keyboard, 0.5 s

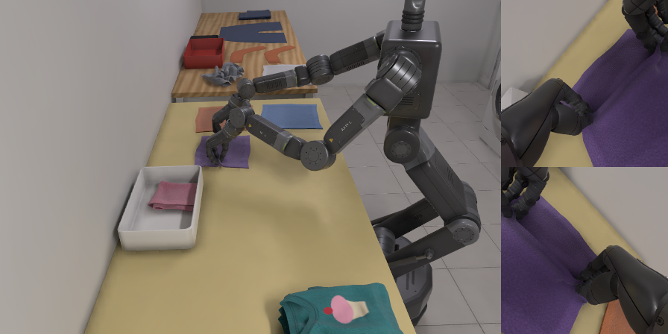R -135 805 1526, -1 100 0, -98 -1 -22, 0, tips 15 35 125, 21 51 126, 1 50 126, -13 46 121, -28 49 109. L -142 805 1348, 0 100 1, 96 1 -27, 0, tips 15 -38 125, 21 -52 126, 6 -51 126, -13 -47 122, -28 -49 110. Base. Camera 823, -1 53 85, 100 3 0

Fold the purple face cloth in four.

R> a1 r31 w1 j1 x1 thumb 0 1 -1 index -1 0 -1 middle 0 -1 0 L> r31 j1 middle 0 1 0
